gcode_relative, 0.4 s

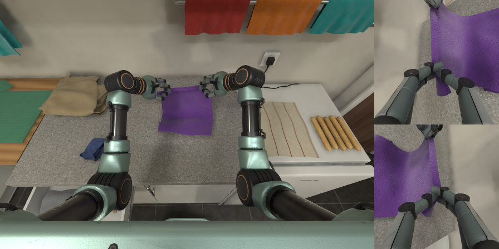R 655 -69 322, 54 52 -66, 78 1 63, 0, tips 0 -5 145, 12 -4 144, -12 7 146. L 649 88 309, 54 -52 -66, -78 0 -63, 0, tips 0 5 145, 12 5 143, -12 -8 146. Base. Head 0 56. Camera 126 0 829, 55 0 -83, 0 -100 0

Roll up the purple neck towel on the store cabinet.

T1 G91 G1 X17.4 Y-1.3 Z-23.1 A0.0 B-1.0 C-0.4 S0.6
T2 G91 G1 X18.8 Y-1.1 Z-21.1 A0.4 B-1.3 C0.3 S0.0
